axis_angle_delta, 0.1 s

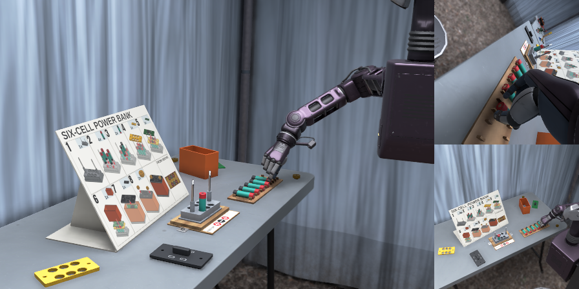R 443 -279 28, 29 -3 -96, 11 99 0, 16, tips 13 19 104, 13 59 106, 5 37 63, -8 34 56, -17 33 50. Base. Camera 98 1244 505, 32 -92 -23, -94 -34 3

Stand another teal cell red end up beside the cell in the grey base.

position: 0.2 0.0 -0.2; gripper: 1.6; thumb: 0.0 0.0 0.0; index: 0.0 0.0 0.0; middle: -0.1 0.0 0.0; ring: 0.0 0.0 0.0; little: 0.0 0.0 0.0
base: 0.0 0.0 0.0
